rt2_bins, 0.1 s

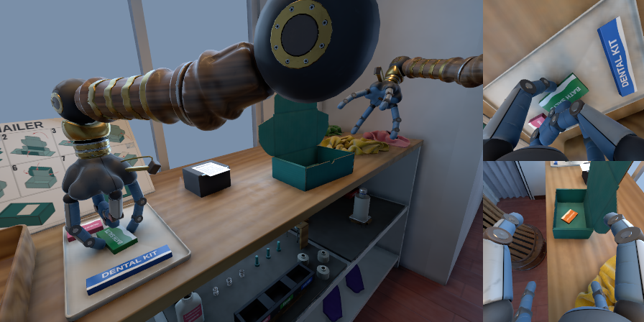R 549 -363 173, 0 74 -67, 71 -47 -52, 195, tips 0 -110 178, 110 0 179, 0 109 179, -109 0 179. L 602 522 24, 0 0 -100, -95 -32 0, 0, tips 0 -34 116, 32 0 181, 0 7 145, -33 0 181. Base. Camera 86 498 305, 81 -50 -30, -54 -84 -6

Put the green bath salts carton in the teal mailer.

0 128 128 128 128 128 128 0 128 128 128 128 128 128 128 128 128 128 128 128 128 128 132 128 128 128 255 128 128 128 128 128 128 128 128 128 128 128 128 128 128 128
